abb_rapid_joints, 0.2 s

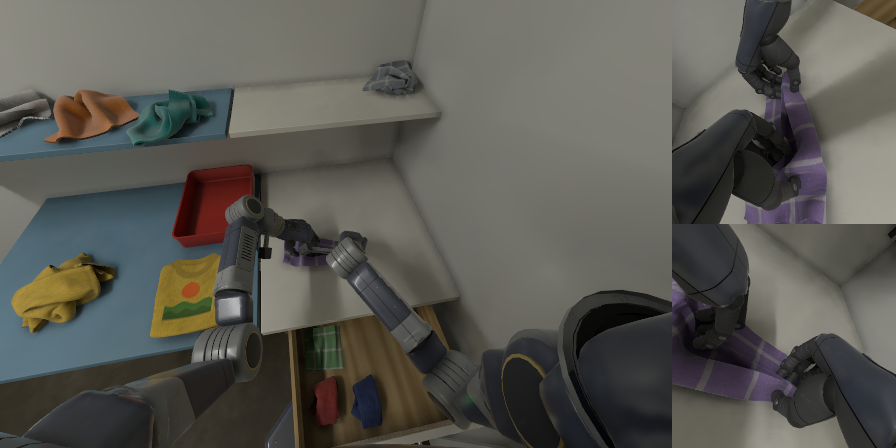R joints 13 11 -42 92 -23 -74 52, 492 -113 773, 4 -1 -100, 94 -34 4, 13, tips 16 38 122, 21 64 124, 4 66 124, -12 64 122, -27 66 109. L joints -19 36 17 57 28 -85 -81, 530 10 775, 0 -2 -100, -9 100 -2, 27, tips 15 -25 124, 21 -67 126, 4 -68 125, -13 -62 121, -28 -64 109. Torso joints 586. Base. Head -10 52. Camera 111 -18 1440, 60 -10 -79, -17 -98 0
T_ROB_R: MoveAbsJ [12.9,10.6,-42.4,91.7,-23.4,-74.0,52.1], vmax, fine, tool0;
T_ROB_R: g_MoveTo 12.7;
T_ROB_R: Set_thumb [15.7,37.6,122.0];
T_ROB_R: Set_index [21.0,64.2,124.1];
T_ROB_R: Set_middle [4.4,66.4,124.1];
T_ROB_R: Set_ring [-12.3,63.7,121.6];
T_ROB_R: Set_little [-27.3,65.7,109.1];
T_ROB_L: MoveAbsJ [-18.8,36.1,16.9,57.0,27.8,-85.0,-81.1], vmax, fine, tool0;
T_ROB_L: g_MoveTo 27.1;
T_ROB_L: Set_thumb [15.5,-25.4,123.9];
T_ROB_L: Set_index [20.9,-67.1,125.6];
T_ROB_L: Set_middle [4.4,-67.9,125.4];
T_ROB_L: Set_ring [-12.6,-62.2,121.4];
T_ROB_L: Set_little [-28.0,-64.0,109.3];
Set_torso [585.8];
Set_base [0.0,0.0,0.0];
Set_head [-10.0,51.9];

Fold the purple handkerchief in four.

T_ROB_R: MoveAbsJ [12.8,10.7,-42.4,91.3,-23.2,-73.9,52.2], vmax, fine, tool0;
T_ROB_R: g_MoveTo 19.0;
T_ROB_R: Set_thumb [15.2,32.2,124.0];
T_ROB_R: Set_index [21.0,66.2,124.9];
T_ROB_R: Set_middle [4.4,67.2,124.1];
T_ROB_R: Set_ring [-12.3,63.1,121.7];
T_ROB_R: Set_little [-27.0,65.5,109.1];
T_ROB_L: MoveAbsJ [-18.7,36.0,16.9,56.5,27.8,-84.8,-81.3], vmax, fine, tool0;
T_ROB_L: g_MoveTo 27.3;
T_ROB_L: Set_thumb [15.5,-23.9,124.7];
T_ROB_L: Set_index [20.9,-66.4,125.5];
T_ROB_L: Set_middle [4.4,-67.1,125.4];
T_ROB_L: Set_ring [-12.6,-62.0,121.4];
T_ROB_L: Set_little [-27.9,-63.3,109.3];
